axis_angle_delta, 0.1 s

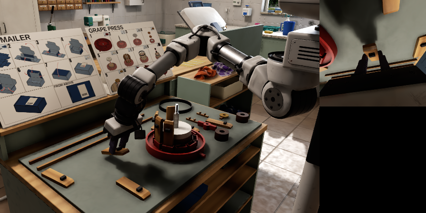R 645 246 951, 34 -1 -94, 1 100 -1, 31. Base. Camera 31 766 1412, 60 -71 -37, -76 -65 2

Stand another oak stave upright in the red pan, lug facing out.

position: 1.1 -5.5 2.6; rotation: 0.01 1.00 0.00 18.8; gripper: 0.0
base: 0.0 0.0 0.0
